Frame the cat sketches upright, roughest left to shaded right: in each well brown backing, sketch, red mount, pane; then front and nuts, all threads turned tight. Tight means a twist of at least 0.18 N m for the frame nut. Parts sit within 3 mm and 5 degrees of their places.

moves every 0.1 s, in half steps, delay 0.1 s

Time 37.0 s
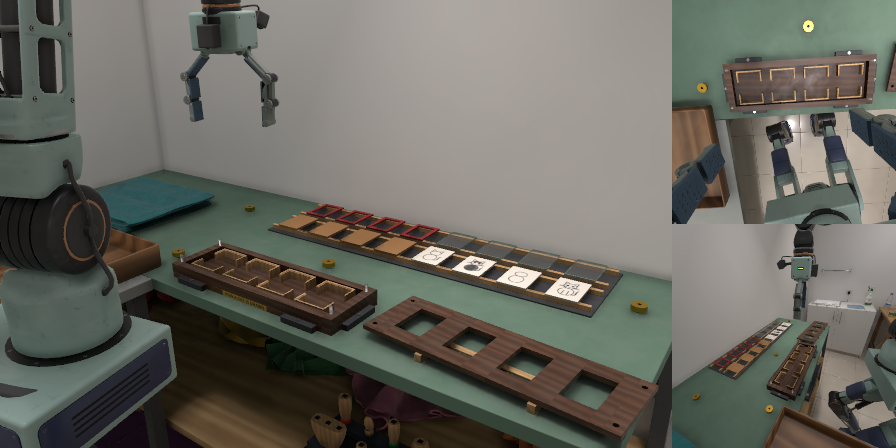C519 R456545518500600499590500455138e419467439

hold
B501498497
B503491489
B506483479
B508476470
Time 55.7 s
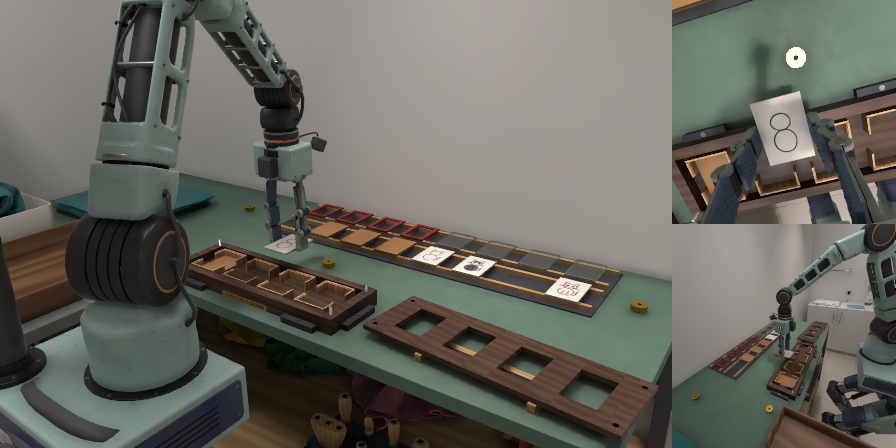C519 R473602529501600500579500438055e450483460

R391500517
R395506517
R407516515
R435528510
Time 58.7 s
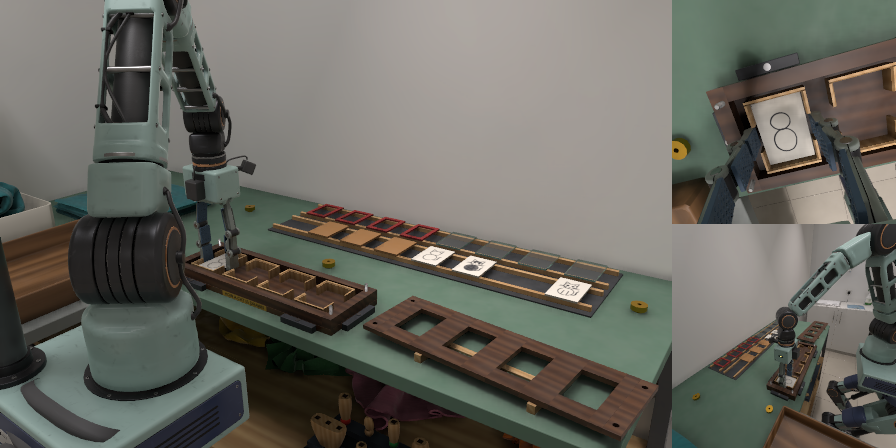C519 R441613535500600499579500439062e440487468

R509452515503500499508
R527446539503500497500
R543458563504500495500
R553478581507500494500
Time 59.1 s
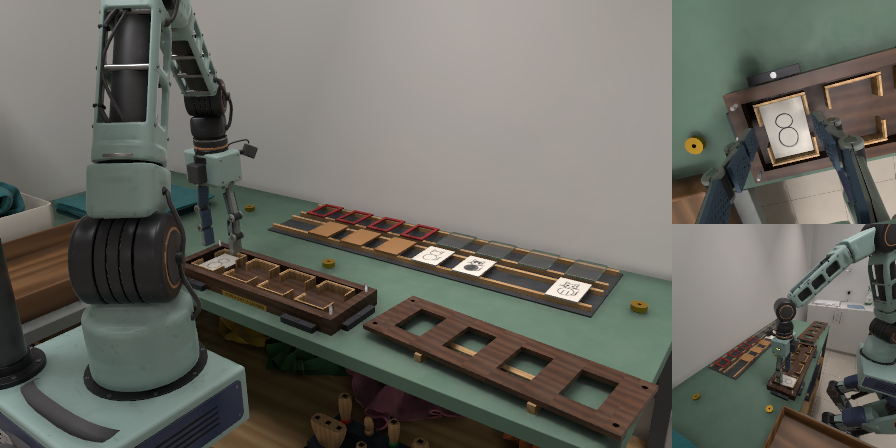C519 R444604539501600501579500439070e441486465

R557494587509500493500
R558500589512500492500
R559500592513500490500
R557500591515500489500
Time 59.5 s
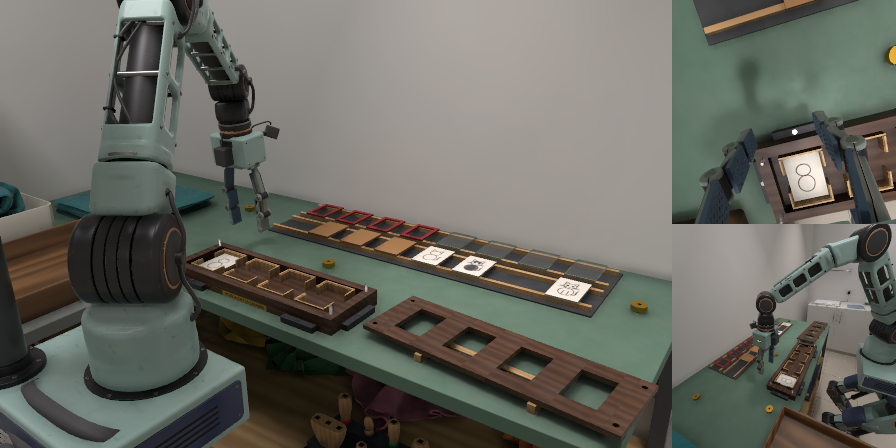C519 R456601558506600507579500439070e444492475

R558500589515500489500
R558500589515500489500
R559500592515500489500
R557500591515500491500
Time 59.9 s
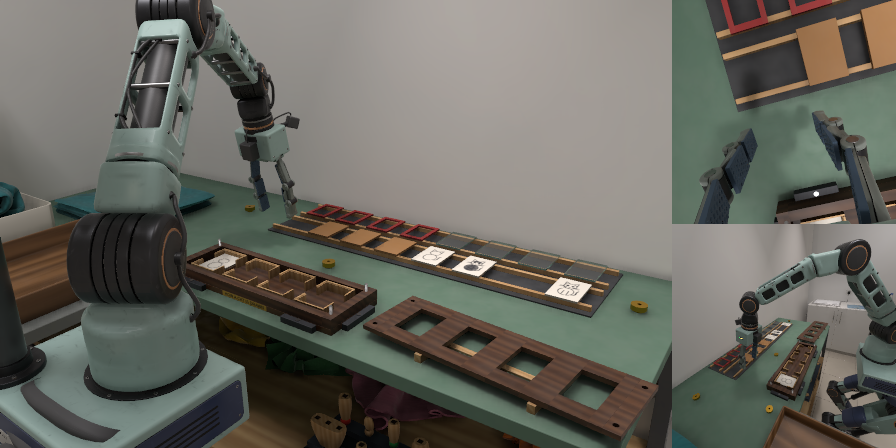C519 R469601577513598516579499438070e446501485

R558500589515500491500
R558504589515500491500
R558508589513500490500
R555516586510500491500
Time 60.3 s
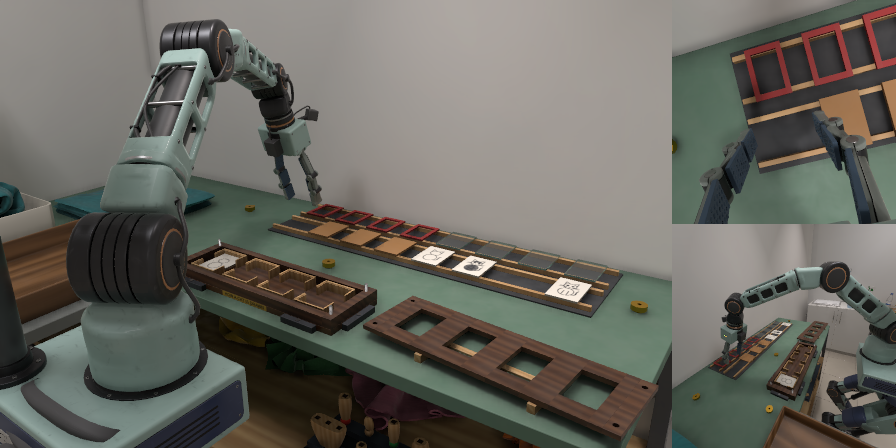C519 R481602597520595525579500438070e450515496

R545522569509500495500
R529528545508500497500
R514522523
R504510510
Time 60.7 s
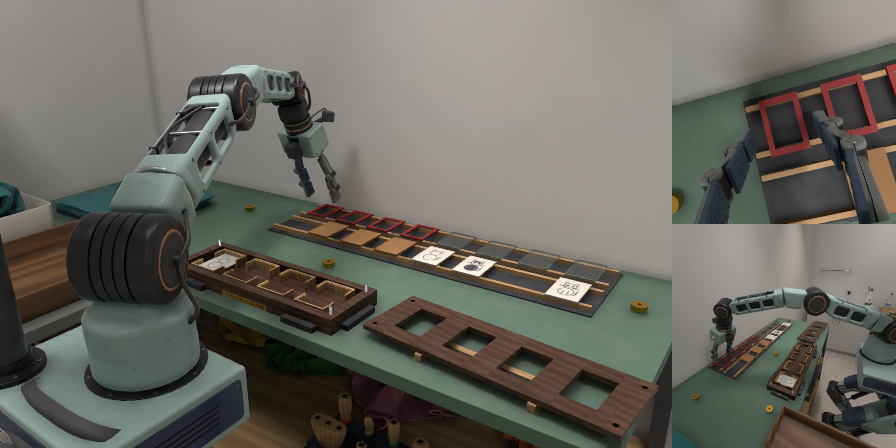C519 R491606611523593530579500438070e455535505

hold
hold
hold
hold
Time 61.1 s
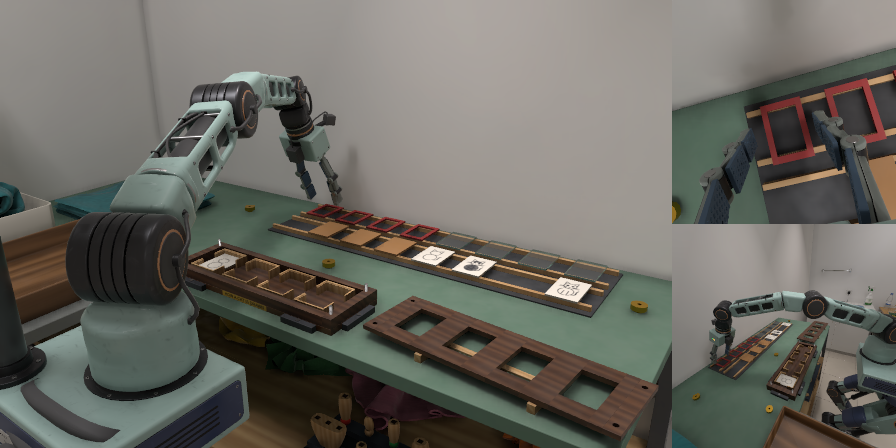C519 R492608613524592531579500438070e456537506

R500516500498500499500
R502530501
R501532503498500499500
R500522500
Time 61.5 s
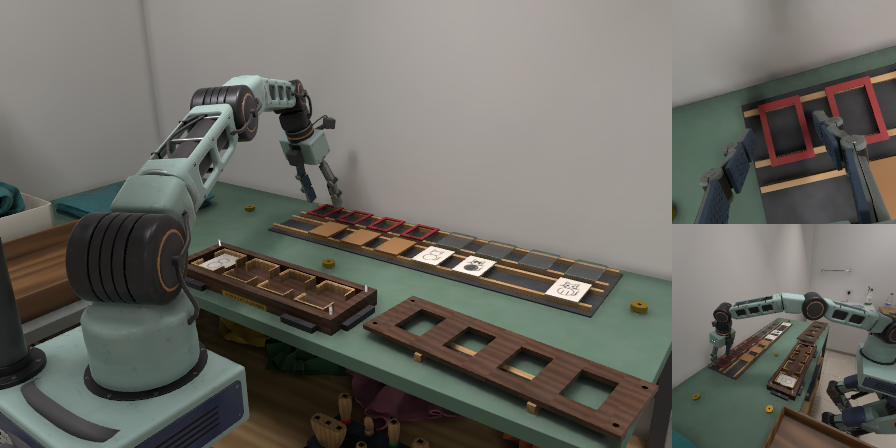C519 R492611613524592530579499438070e455539506

R498514499
R500508500
hold
R500502500
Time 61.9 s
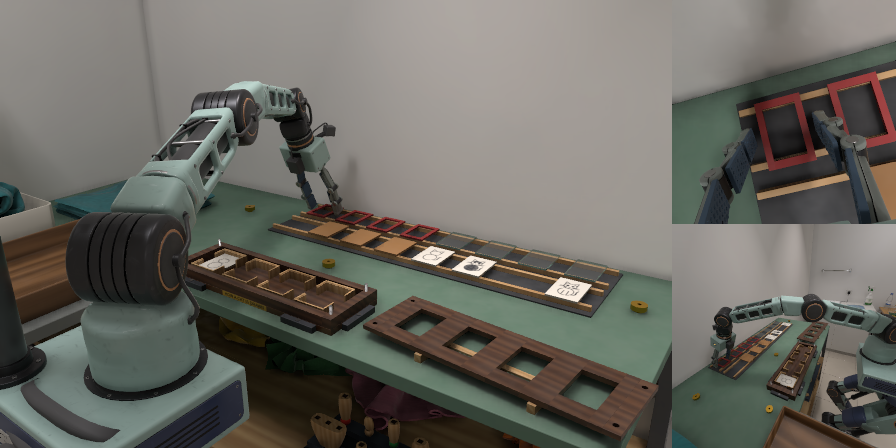C519 R492614613524592530579499438070e455540507

R500502500500500500480
hold
R500500500
hold
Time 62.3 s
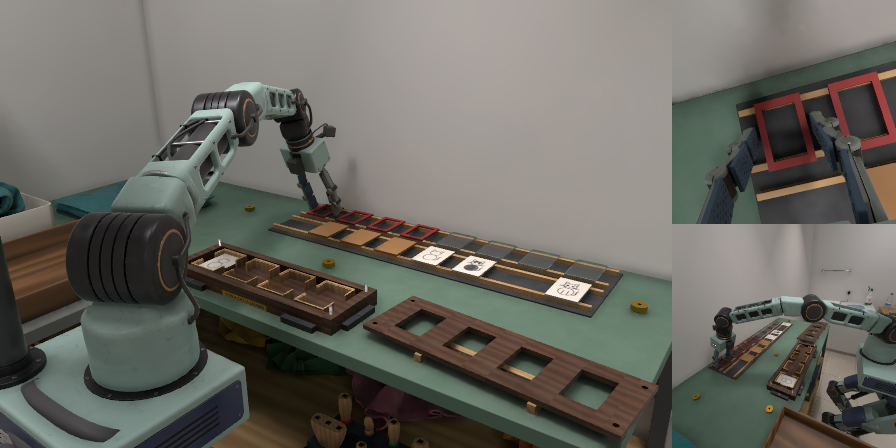C519 R492615613524592530579499438058e455540507

R500496500
R499478497
R495458491500500500492
R479452472
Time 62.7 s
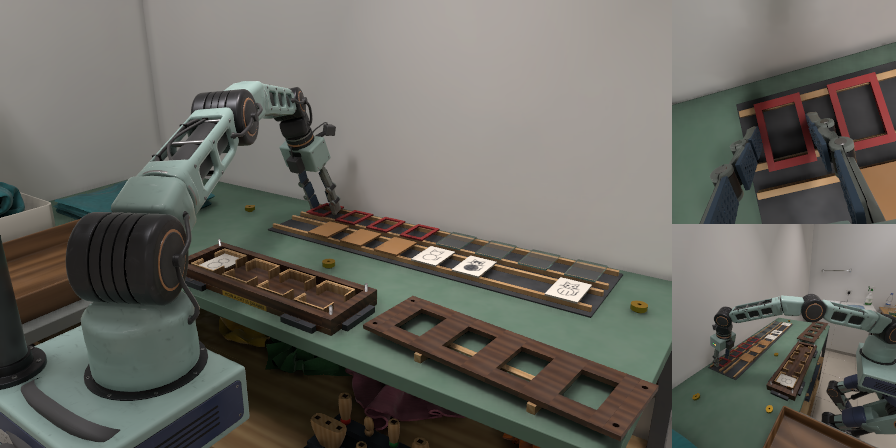C519 R492614613524592530579499438055e455539506

R466454451
R454462433
R448476417
R443490409
